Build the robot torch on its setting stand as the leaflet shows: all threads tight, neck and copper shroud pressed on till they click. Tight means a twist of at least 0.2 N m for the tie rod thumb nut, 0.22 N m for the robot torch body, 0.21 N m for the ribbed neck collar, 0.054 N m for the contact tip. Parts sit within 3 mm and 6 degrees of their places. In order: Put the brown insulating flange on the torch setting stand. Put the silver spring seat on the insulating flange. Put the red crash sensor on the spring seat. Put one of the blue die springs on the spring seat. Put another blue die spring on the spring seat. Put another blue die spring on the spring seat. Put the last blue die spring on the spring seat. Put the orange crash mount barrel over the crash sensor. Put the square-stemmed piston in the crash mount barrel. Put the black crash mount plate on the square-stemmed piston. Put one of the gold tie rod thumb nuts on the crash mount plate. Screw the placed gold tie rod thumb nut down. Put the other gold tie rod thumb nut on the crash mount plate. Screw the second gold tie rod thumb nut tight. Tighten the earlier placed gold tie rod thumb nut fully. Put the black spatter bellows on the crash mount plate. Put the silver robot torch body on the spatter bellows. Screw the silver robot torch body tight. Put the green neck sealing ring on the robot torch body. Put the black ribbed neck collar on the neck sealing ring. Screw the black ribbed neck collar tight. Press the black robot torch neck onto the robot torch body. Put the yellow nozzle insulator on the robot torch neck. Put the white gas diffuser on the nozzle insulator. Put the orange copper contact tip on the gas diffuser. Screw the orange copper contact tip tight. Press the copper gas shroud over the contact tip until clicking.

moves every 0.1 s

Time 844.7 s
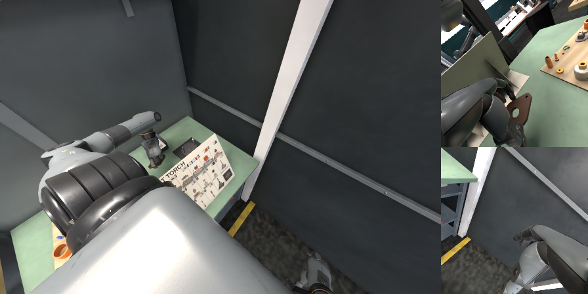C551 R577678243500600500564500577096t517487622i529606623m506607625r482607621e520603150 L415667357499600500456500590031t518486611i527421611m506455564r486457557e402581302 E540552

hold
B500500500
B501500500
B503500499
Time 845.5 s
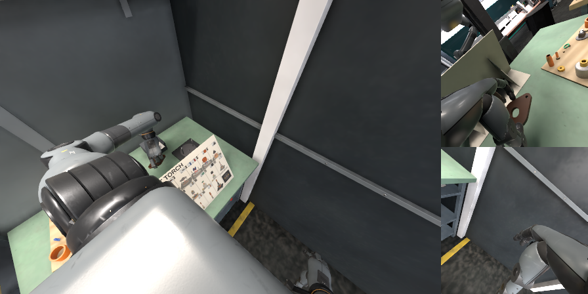C551 R577678244500600500564500577096t517487622i529606623m506607625r482607621e521603151 L415666357499600500456500590031t518486611i527421611m506455564r486457557e403581302 E540552

B507500500
B508500500
B508500500
B509500501
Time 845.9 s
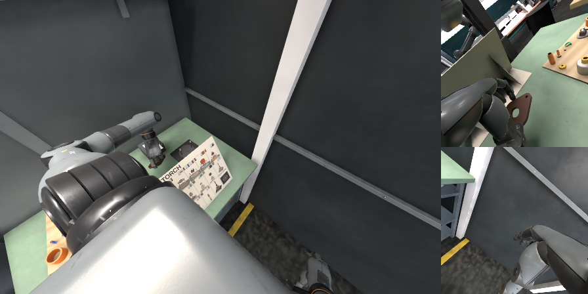C551 R577678244500600500564500577096t517487622i529606623m506607625r482607621e521603151 L415666357499600500456500590031t518486611i527421611m506455564r486457557e403581302 E540552

B509500501
B510500500
B510500500
B511500500
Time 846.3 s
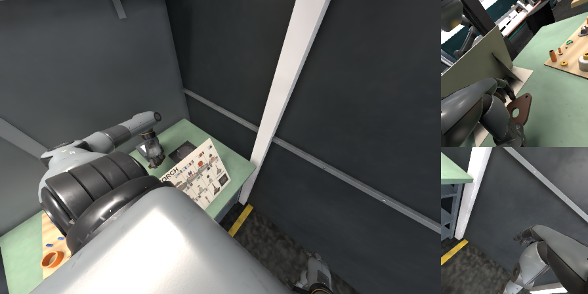C551 R577678244500600500564500577096t517487622i529606623m506607625r482607621e521603151 L415666357499600500456500590031t518486611i527421611m506455564r486457557e403581303 E540552

B511500500
B511500500
B510500500
B510500500
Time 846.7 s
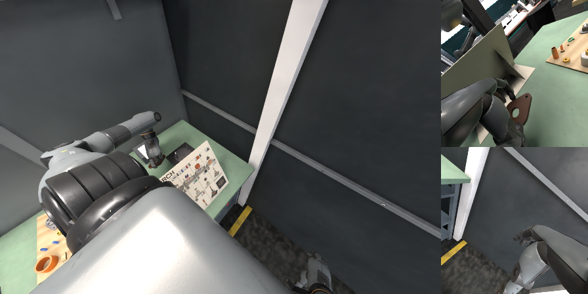C551 R577678244500600500564500577096t517487622i529606623m506607625r482607621e521603151 L415666357499600500456500590031t518486611i527421611m506455564r486457557e403581302 E540552

B510500500
B511500500
B510500500
B509500500
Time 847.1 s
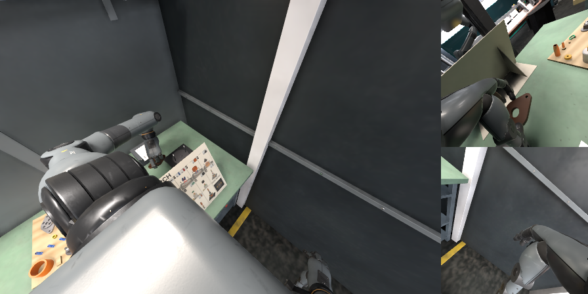C551 R577678244500600500564500577096t517487622i529606623m506607625r482607621e521603151 L415666357499600500456500590031t518486611i527421611m506455564r486457557e403581302 E540552

B509500500
B509500500
B508500500
B507500500
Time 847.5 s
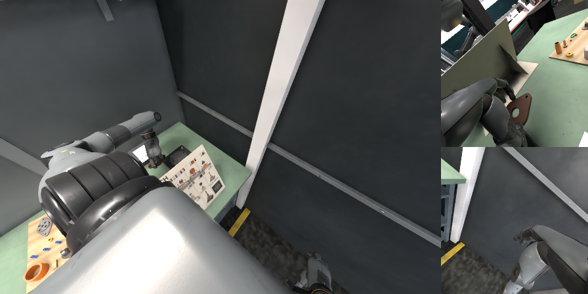C551 R577678244500600500564500577096t517487622i529606623m506607625r482607621e521603151 L415666357499600500456500590031t518486611i527421611m506455564r486457557e403581302 E540552

B506500500
B505500500
B505500500
B504500500
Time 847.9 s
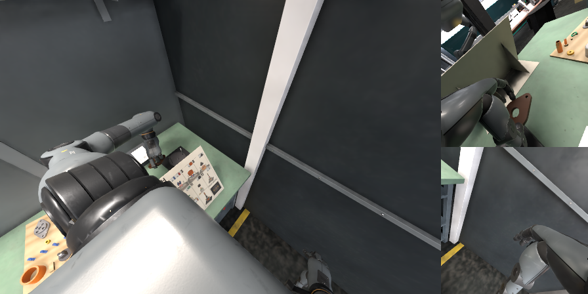C551 R577678244500600500564500577096t517487622i529606623m506607625r482607621e521603151 L415666357499600500456500590031t518486611i527421611m506455564r486457557e403581303 E540552

B503500500
B502500500
hold
hold
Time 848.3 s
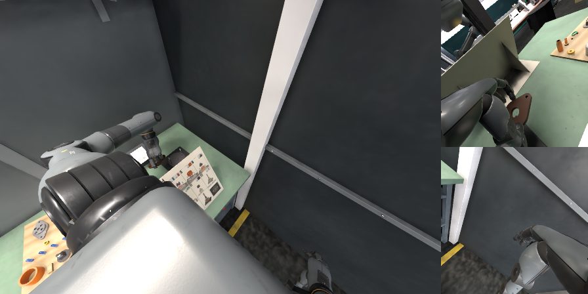C551 R577678244500600500564500577096t517487622i529606623m506607625r482607621e521603151 L415666357499600500456500590031t518486611i527421611m506455564r486457557e403581302 E540552

hold
hold
hold
hold
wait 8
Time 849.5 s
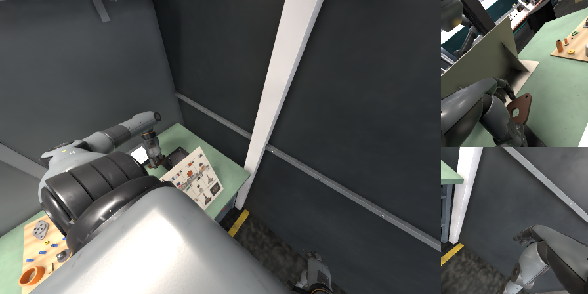C551 R577678244500600500564500577096t517487622i529606623m506607625r482607621e521603151 L415666357499600500456500590031t518486611i527421611m506455564r486457557e403581302 E540552

hold
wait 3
L504494504
L508488508
L512485513
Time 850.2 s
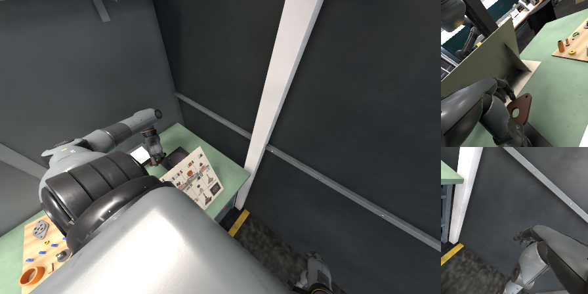C551 R577678244500600500564500577096t517487622i529606623m506607625r482607621e521603151 L417663360499600500456500590031t518486611i527421611m506455564r486457557e403581303 E540552

L515485516
L518487519
L520490522
L521493524500500499500
